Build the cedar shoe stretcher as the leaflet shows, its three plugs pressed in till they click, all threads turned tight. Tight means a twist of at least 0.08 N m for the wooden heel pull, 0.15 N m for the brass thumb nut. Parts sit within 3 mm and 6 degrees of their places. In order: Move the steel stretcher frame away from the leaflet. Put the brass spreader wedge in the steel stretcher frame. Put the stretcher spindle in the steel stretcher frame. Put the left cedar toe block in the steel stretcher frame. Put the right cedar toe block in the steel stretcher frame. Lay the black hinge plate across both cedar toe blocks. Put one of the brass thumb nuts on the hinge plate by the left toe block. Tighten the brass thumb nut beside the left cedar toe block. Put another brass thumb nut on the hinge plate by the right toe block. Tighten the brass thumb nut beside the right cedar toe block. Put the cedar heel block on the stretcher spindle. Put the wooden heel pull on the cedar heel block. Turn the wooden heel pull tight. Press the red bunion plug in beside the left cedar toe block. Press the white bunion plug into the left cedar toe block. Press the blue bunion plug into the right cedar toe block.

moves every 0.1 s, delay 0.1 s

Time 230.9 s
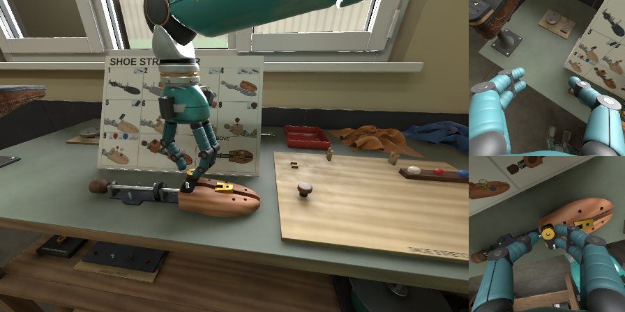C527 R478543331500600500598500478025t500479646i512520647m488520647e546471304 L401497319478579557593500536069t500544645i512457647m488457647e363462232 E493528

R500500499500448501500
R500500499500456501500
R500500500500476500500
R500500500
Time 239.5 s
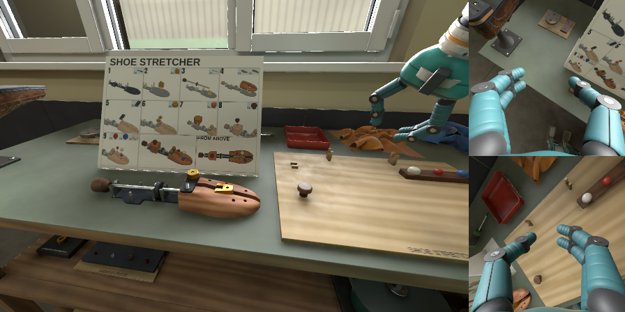C527 R583527340508589545566530431032t500475645i512524647m488524646e628451263 L401497319478579558593500536069t500544645i512457647m488457647e363462232 E493528

R549506480485508501500
R547507479484508503500
R545509478483508504500
R543511476482507506500
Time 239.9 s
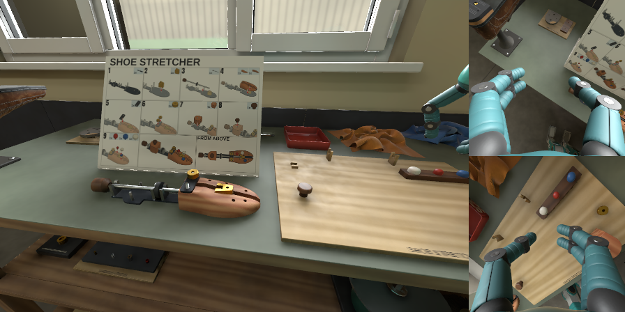C527 R604531330508597522556514418032t500475645i512524647m488524646e632448255 L401497319478579558593500536069t500544645i512457647m488457647e363462232 E493528

R541514474483507507500
R539518472486508506500
R532521476491506504500
R522521482496504502500
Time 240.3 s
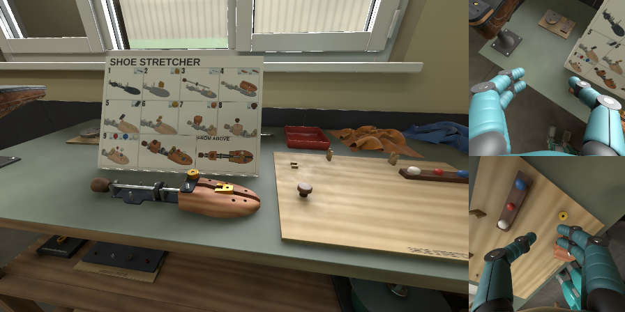C527 R621538318500600501546501411032t500475645i512524647m488524646e634449251 L401497319478579558593500536069t500544645i512457647m488457647e363462232 E493528

R512519489
R505515495
R502509499
hold
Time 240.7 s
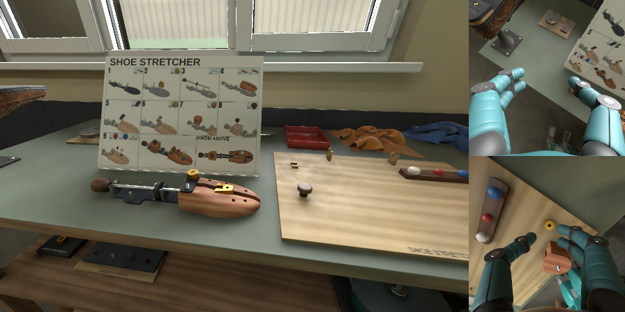C527 R624545315500600500545500411032t500475645i512524647m488524646e634450251 L401497319478579557593500536069t500544645i512457647m488457647e363463232 E493528

R500500500
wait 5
R500502500
R501506499
R502510499
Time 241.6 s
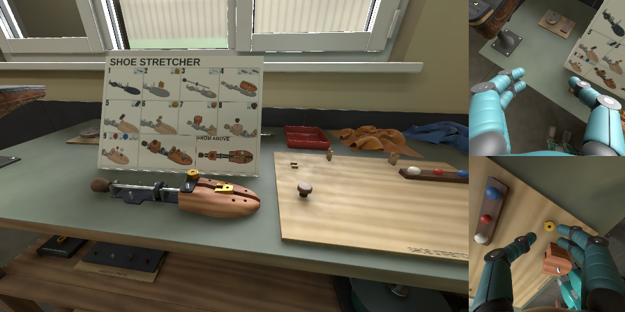C527 R624546315500600500545500411032t500475645i512524647m488524646e634450251 L401497319478579557593500536069t500544645i512457647m488457647e363463232 E493528

R502513499
R501514499
R501513499e499503507
R500511500
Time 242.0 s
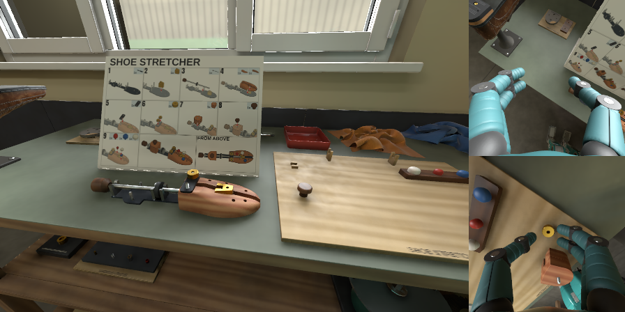C527 R625552314500600500545500411032t500475645i512524647m488524646e634452253 L401497319478579557593500536069t500544645i512457647m488457647e363462232 E493528

R499507501
R500507499
R500503500
R500502500
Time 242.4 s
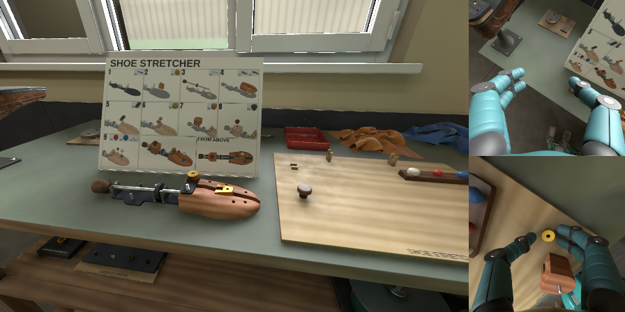C528 R627557308500600500545500411032t500475645i512524647m488524646e635456248 L403500313478579557593500536069t500544645i512457647m488457647e365465226 E493528

R500501500
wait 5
Rt500504500i500495500m500496500
hold
Rt500504500i500495500m500496500
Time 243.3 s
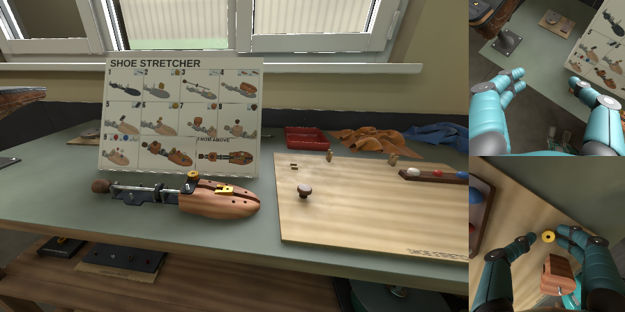C528 R627557308500600500545500411028t500476645i512522647m488522646e635456248 L403500313478579558593500536069t500544645i512457647m488457647e365465226 E493528

Rt500504500i500495500m500496500
Rt500504500i500495500m500496500
Rt500504500i500495500m500496500
Rt500504500i500494500m500496500
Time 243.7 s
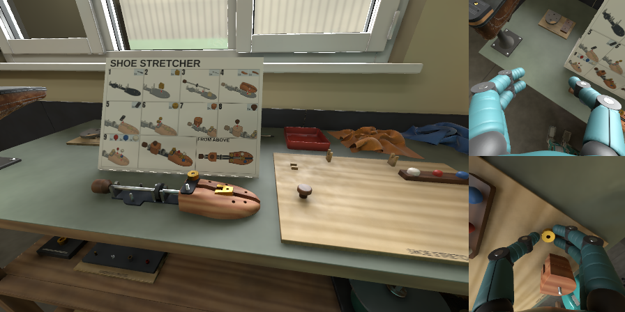C528 R627557308500600500545500411018t500481645i512516647m488518646e635456248 L403500313478579558593500536069t500544645i512457647m488457647e365465226 E493528

Rt500504500i500494499m500496500
Rt500499500i500499499m500496500
Rt500501500i500498499m500499500
Rt500506498i500495498m500498499
